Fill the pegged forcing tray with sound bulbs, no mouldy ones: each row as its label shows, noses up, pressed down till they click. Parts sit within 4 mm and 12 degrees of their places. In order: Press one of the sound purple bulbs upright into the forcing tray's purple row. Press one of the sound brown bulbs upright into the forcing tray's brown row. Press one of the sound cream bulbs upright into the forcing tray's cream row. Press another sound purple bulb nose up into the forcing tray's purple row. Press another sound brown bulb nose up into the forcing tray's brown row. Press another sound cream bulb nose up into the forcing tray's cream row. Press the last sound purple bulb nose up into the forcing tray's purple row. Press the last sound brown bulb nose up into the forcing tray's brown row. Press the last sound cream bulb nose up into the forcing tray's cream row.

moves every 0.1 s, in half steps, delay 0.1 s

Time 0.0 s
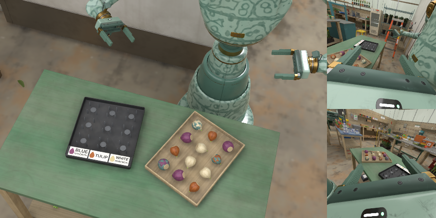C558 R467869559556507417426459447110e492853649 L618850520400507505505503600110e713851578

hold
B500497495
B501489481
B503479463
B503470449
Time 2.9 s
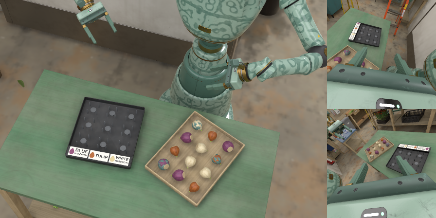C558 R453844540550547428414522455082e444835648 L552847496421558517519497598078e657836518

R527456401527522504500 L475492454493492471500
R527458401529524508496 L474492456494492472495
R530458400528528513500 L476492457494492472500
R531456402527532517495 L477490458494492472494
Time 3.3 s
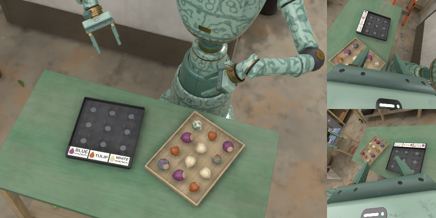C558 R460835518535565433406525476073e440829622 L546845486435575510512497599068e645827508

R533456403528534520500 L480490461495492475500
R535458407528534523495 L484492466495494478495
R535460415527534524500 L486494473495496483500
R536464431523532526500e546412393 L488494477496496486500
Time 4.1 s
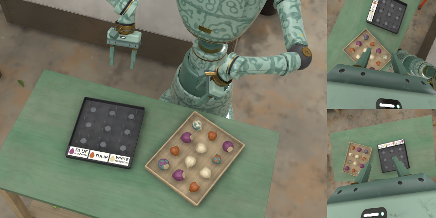C558 R472824494491587451402501519063e450803583 L541843475453588503505500600057e630816502

L500500500
hold
R502498501
hold
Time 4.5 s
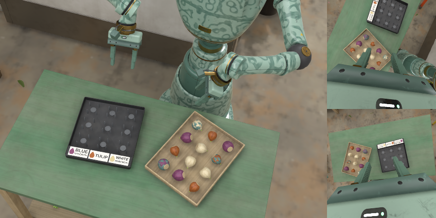C558 R472824494491587451402501519063e450802583 L541843475453588502505500600057e629816502

R500498503 L500498503
R503498503
hold
R502498501
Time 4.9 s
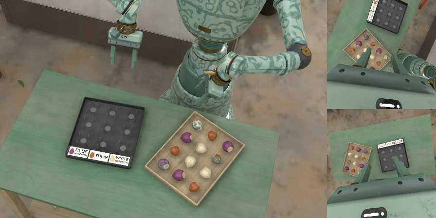C558 R473824494491587451402501519063e450802583 L540843475453588502505500600057e630816502

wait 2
R500502500 L500502503
R500508500e497504500 L502508501e501506498
R502516501e496508502 L500516500e503510497
R502526501e494518501 L500526500e502518494
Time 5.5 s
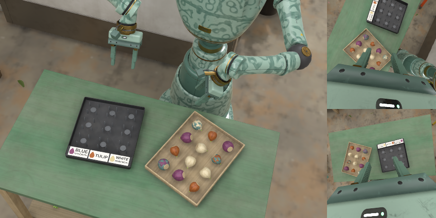C558 R473825494491587451402500519063e450802583 L541844476453588502505500600057e630816502

R500534500e493526499 L500532500e503526493
R499542502e493534499 L502542501e503534493
R500546500e493538499 L500548500e505536494
R500546500e493538499 L500546500e503536493
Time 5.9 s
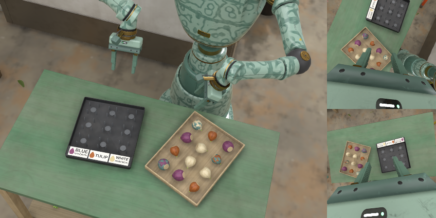C558 R473832494491587451402500519063e449808583 L540852475453588502505500600057e631822501

R499544502e493538497 L502542501503500500500e502538491
R499542502e493540497 L502542501e502542491
R502542501e494540495 L499542502e502542491
R502542501e494538495 L500540500e503540493
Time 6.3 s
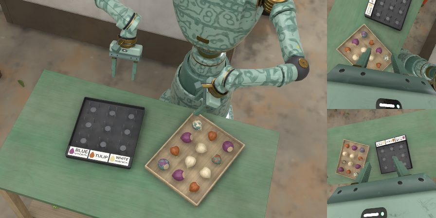C558 R472843494491587451402500519063e447817583 L540862475454588503505499600057e632831499

R500538500e494536495 L502538501e503538493
R500536500e494534495 L502536501e503536493
R502536501e494534495 L499536502e502536491
R500536503e492536494 L499536502e502538491
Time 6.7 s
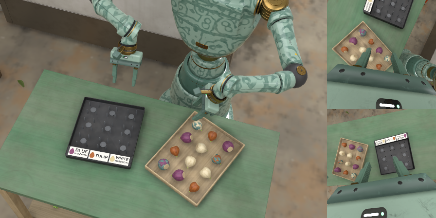C558 R473852494491587451402500519063e445825582 L541871475454588503505499600057e632840497

R499540502e492538494 L500540500e503540490
R500542500e492540494 L500542500e503542490
R500540500501500498500e492540494 L502540501e503542490
R500536500e491538492 L502536501e503540490
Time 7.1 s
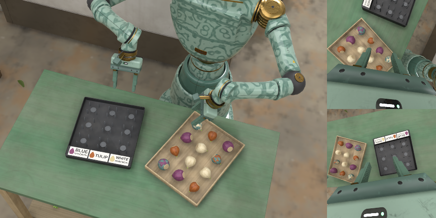C558 R472861494491587451402500519063e443834581 L540880475454589503505499600057e633849495

R502540501e491540492 L502540501e503542490
R502540501e489540494 L500540500e502542488
R500542500e489542494 L500542500e502544488
R499542502e491542492 L502542501e502544488
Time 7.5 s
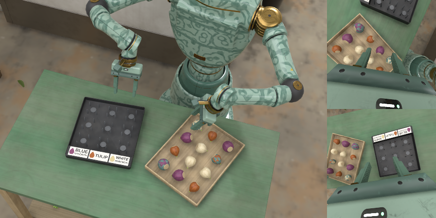C558 R473870493491587451402501519063e441843580 L540889475454588503505499600057e633858493

R502538501e491540492 L500536503e502540488
R502538501e491538492 L500536503e502540488
R500538503e489538494 L502538501e502540488
R500538503e489538494 L500540500e502540488
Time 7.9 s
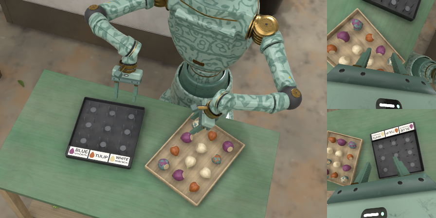C558 R473879493491587451402501519063e439852578 L540898475454589503505499600057e634867490

R502536501e491536492 L499536502e502540488
R502534501e489534491 L500532503e502538488
R500530503e489534491 L500530503e503536487
R500524503499500502500e489532491 L502524501e501534486
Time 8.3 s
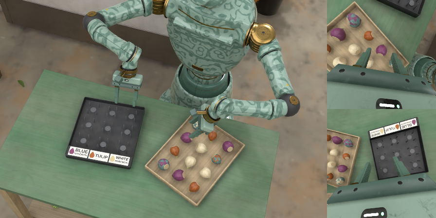C558 R473887494491587451402501519063e436860577 L540906475454589503505499600057e634876488

R502514501e492520494 L502516501e502524491
R502504501 L502506501499500502500e503510497
L502498504
R502502504
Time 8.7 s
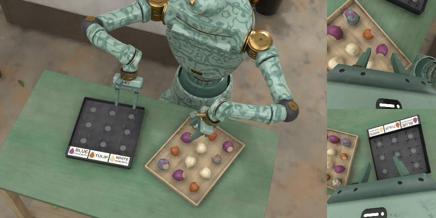C558 R473891494491586451402500519063e435864576 L541910476453588502505500600057e635881486

hold
R500502500
hold
L499506502
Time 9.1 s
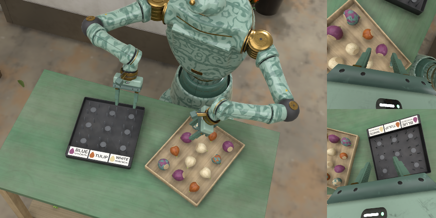C558 R473891494491587451402500519063e435864576 L541910476453588502505500600057e635881486

L495518503
L492534506
L491552508
L487558507
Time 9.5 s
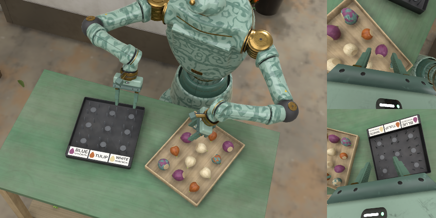C558 R473891494491587451402500519063e435864576 L539916476453588502505500600057e634885486

L488556506
L491546505
L493530505
L496516502
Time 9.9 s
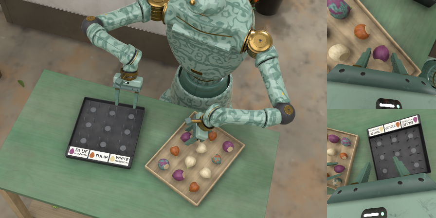C558 R473891494491587451402500519063e435864576 L537927477453588503505500600057e633890487

hold
hold
L500500500500500500484
hold
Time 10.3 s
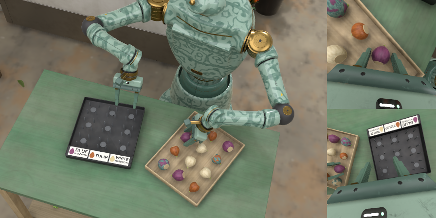C558 R473891494491587451402500519063e435864576 L536929477453588502505500600057e633890487

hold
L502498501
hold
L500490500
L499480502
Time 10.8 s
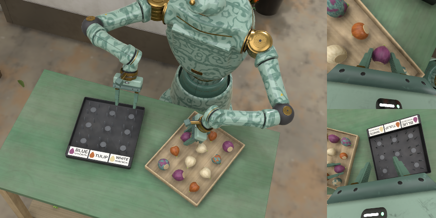C558 R473891494491587451402500519063e435865576 L536929477453588502505500600047e633890487

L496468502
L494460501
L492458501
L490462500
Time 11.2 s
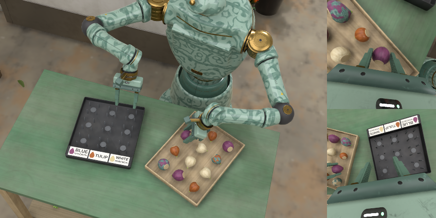C558 R473891494491587451402500519063e435864576 L535922477453588502505500600048e632887486

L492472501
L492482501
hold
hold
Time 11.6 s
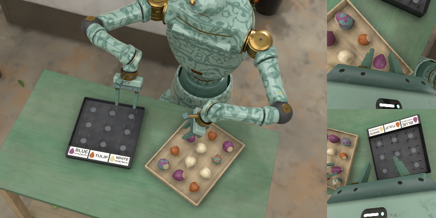C558 R473891494491587451402500519063e435865576 L533916477453588503505500600041e629884485

L502498501
L502498501500500500516
L510494500
L522490502
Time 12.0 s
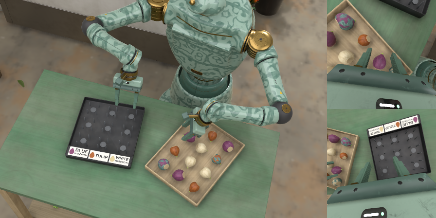C558 R473891494491587451402500519063e435865576 L534916477453588503505500600057e629884485

L539488503
L545496505
L527524504500498500500
L507550503
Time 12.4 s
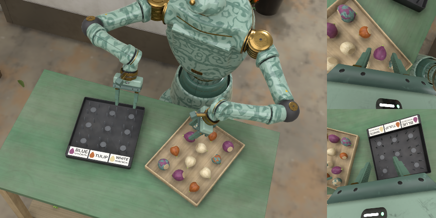C558 R473891494491587451402500519063e435865576 L542916478453588502504500600057e637884487

L496554502
L493542502
L493528502
L496518502
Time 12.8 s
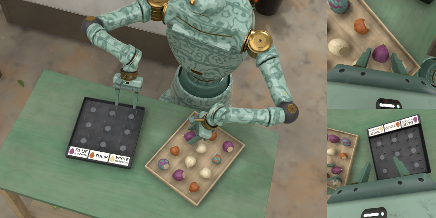C558 R473891494491587451402500519063e435865576 L540926478453588502504500600057e637888488

hold
hold
L500498500500500500483
hold
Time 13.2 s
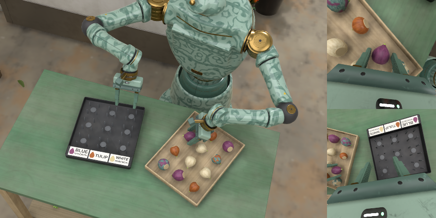C558 R473891494491587451402500519063e435865576 L540927478453588502504500600057e636889488

L500500503
hold
hold
L500494500
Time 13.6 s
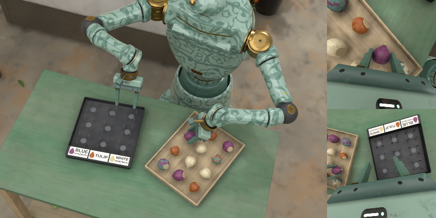C558 R473891494491587451402500519063e435865576 L540927478453588502504500600047e636889488

L500486500
L497474500
L496462502
L493456502
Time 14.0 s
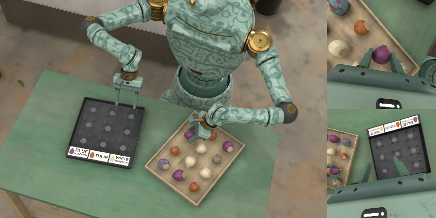C558 R473891494491587451402500519063e435865576 L539922478453588502504500600047e636887487

L490460500
L490468500
L492476501
L494486501
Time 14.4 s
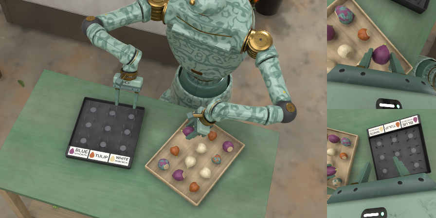C558 R473891494491587451402500519063e435865576 L537915478453588502504500600047e633884486

hold
hold
R502498501 L499496502500500503500
R511496499499506492500 L493484502505500507500
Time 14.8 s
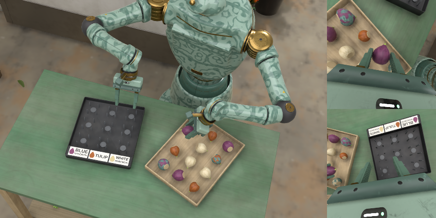C558 R473891494491587451402500519063e435865576 L537915478453588502504500600047e632883485

R521494496500512482500 L485472503512504510500
R533492491501520467500 L465466502522508520500
R544492487501526457500 L445464501531512528500
R551492485501530454500 L429468502536514532500
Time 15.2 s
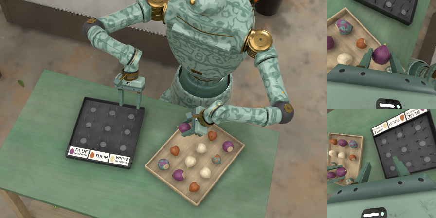C558 R478890492501588452407518531063e436867573 L531909478443581515509488599047e631885485

R552494483501530452500 L422472501538512536500
R555496480499530450500 L421478502538512536500
R552500478499530450500 L421482502538514536500
R545506477499530453500 L426484502535512533500
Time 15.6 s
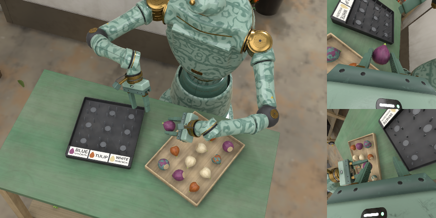C558 R491889488525582449433553552063e440878568 L512902478428551546529462588047e613895486

R538512479501526457500 L436486502530510530500
R528512484500520469500 L451490504522506520500
R516512490499512479500 L466494503516504513500
R507506495499506489500 L483496502506502508500
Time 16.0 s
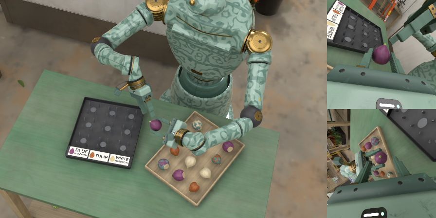C558 R497892484536576445456565561063e443886566 L501900479424530558541453578047e602898488

hold
R502498501 L502500501500500500500
hold
R502500501
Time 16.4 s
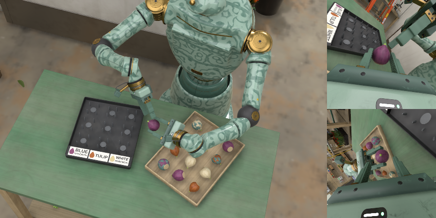C558 R497892483537574444459567562063e443889566 L500900478424527559542452577047e599899489

R503504497
R506512492
R513522484500500503500
R515530479
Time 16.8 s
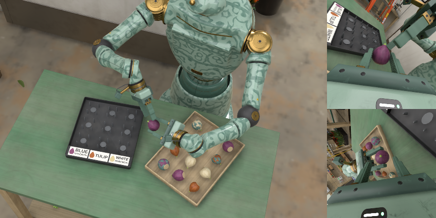C558 R499895481537575444458567562063e445890565 L500900479424528559542452577047e599899489

R515532479500500503500
R512528482500500503500
R510518488500500503500
R506510492499500502460
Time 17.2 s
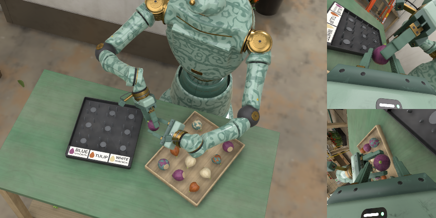C558 R502901477535576445457565562063e448892562 L500900478424528559542452577047e599899488

R503504497499500502460
R500500500500500500460 L500498503
R502498501500500500490
R502498501500500500490 L500498503500500500530
R500500500500500500490
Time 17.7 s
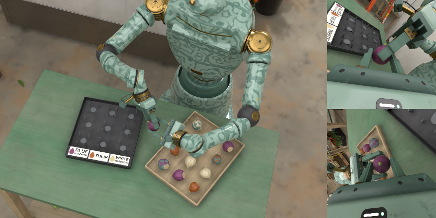C558 R502902476535576445457565562047e448892562 L500900478424528558542452577047e599899488

hold
R502498501
R499496502 L503498500
R485490503499498502500 L516494487
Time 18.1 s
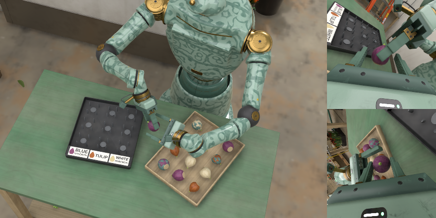C558 R502902476535576445457565562047e448892562 L500900478424528558542452577077e599899488

R465484505499498504500 L532492470498496496500
R435486504499492514500 L549494449491482485500
R411490502499484527500 L560498436486468476472
R395494499499478536500 L564500428484460469500
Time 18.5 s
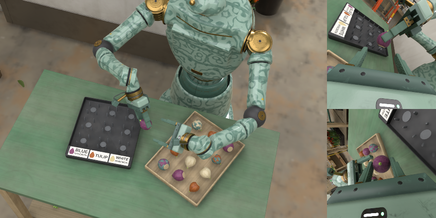C558 R491900477532578446448562559047e445889565 L508899470421536550531453583077e605896487

R386502497498476540500 L565504424482456468500
R384508496497476539500 L563508422482456468500
R384512496497476539500 L563512422481456466500e547470497
R384516496497476542500 L563512422481456466500
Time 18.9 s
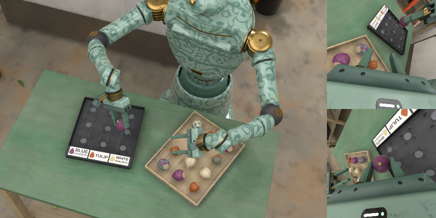C558 R463902475516585449420541544047e438879570 L524902451423563512485464592049e623888484

R387520496497476542500 L562514424481456466500
R390526496497476542500 L562520424482456465500
R394534494496476540500 L561524426484456466500
R407540494497480536500 L557528430484458469500
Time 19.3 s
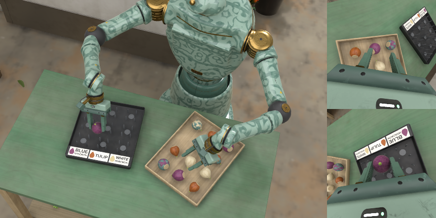C558 R441907474500586449406518529047e437876572 L536905436440578483452482586049e627882484

R426544496499484530500 L552532439484462472500
R453542498498490519500 L537534458490476481500
R480534499498496509500 L520534478495488491500
R496518499 L509522492
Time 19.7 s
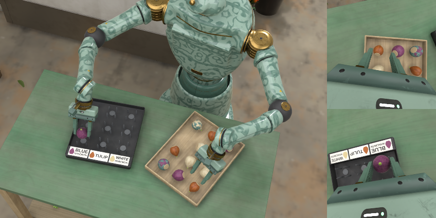C558 R427917473490584447402500519047e436880574 L546913424461585464431499572049e627880484

hold
hold
hold
R500512503499500502500 L498506499
R500524503497500503500 L497514497500502500500
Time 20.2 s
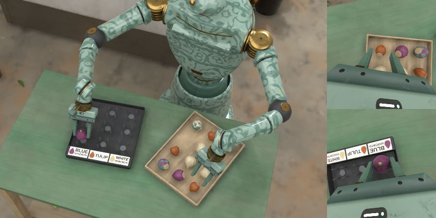C558 R427918473490584447402500519047e436880574 L546914423462585463430500572049e627880484

R500530500 L494522498
R500530500 L491530495500502500500
R502528501 L491536492
R502526501 L491538495500504500500
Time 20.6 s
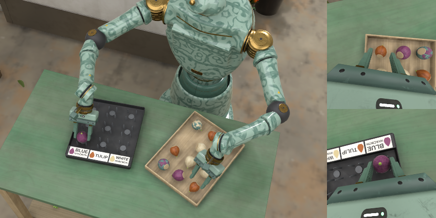C558 R426924473488584447402499519047e437884575 L545920422461585464431500573049e625883484

R502524501 L494534495
R502528501 L494528495
R502538501 L493520497
R502546501 L495514496
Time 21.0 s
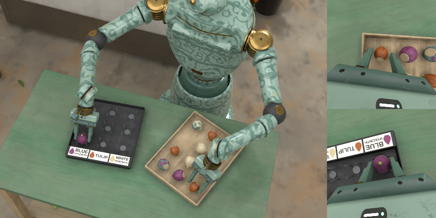C558 R426927473488582445402498519047e437886576 L543927421460585465433500574049e622887484

R502548501 L498508496500502500500
R502544501508500496490 L497504497
R502540501508500496490
R503536500507500498490 L497500497500500500483
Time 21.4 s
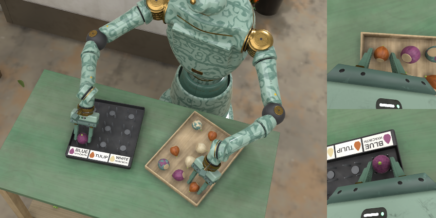C558 R426929473487582444402498519048e437887576 L543929421460585465433500575049e622887484

hold
hold
hold
R503532500
R503520500 L497492497
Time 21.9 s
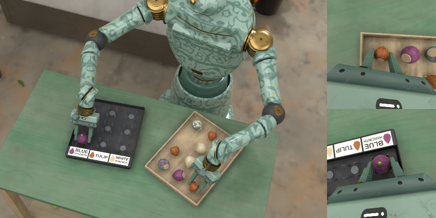C558 R426929473487582444402497519047e437887576 L543929421460585465433500575039e622887484

R503508500 L497482497
R503498500 L497470500
R503490500501500498510 L496460505
R503486500 L495456506
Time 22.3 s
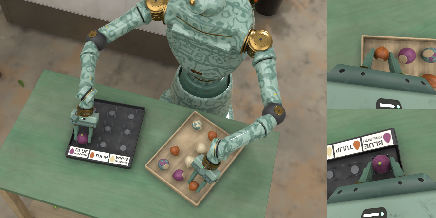C558 R426929473488584447402498519047e437886575 L542923421460585465433500575039e622884483

R503482500 L494462508
R500480503 L491472508
R499478502 L492482506
R500484500
